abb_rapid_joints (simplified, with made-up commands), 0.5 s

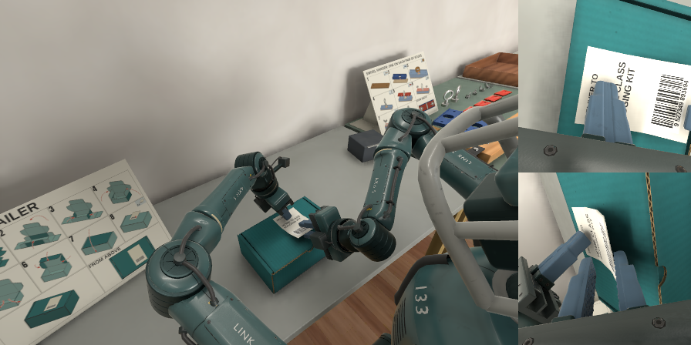R joints 107 13 -101 131 51 -102 30, 405 -14 116, 81 -3 -58, -58 3 -82, 20. L joints 105 17 -102 77 -56 72 -38, 491 -20 98, -12 -37 -92, -99 7 10, 0. Torso joints 255. Base. Camera 83 312 633, 68 -43 -59, -59 -80 -10
T_ROB_R: MoveAbsJ [106.9,12.7,-100.6,131.2,50.7,-101.9,30.0], v10, fine, tool0;
T_ROB_R: g_MoveTo 20.0;
T_ROB_L: MoveAbsJ [104.9,17.1,-101.6,77.3,-56.3,72.0,-38.4], v10, fine, tool0;
T_ROB_L: g_MoveTo 0.0;
Set_torso [254.7];
Set_base [0.0,0.0,0.0];

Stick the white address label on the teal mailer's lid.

T_ROB_R: MoveAbsJ [110.0,23.0,-91.8,133.6,73.5,-95.7,22.1], v100, fine, tool0;
T_ROB_R: g_MoveTo 60.0;
T_ROB_L: MoveAbsJ [105.0,16.7,-101.5,76.6,-56.1,72.6,-38.5], v10, fine, tool0;
T_ROB_L: g_MoveTo 0.2;
Set_base [0.1,-0.2,0.0];
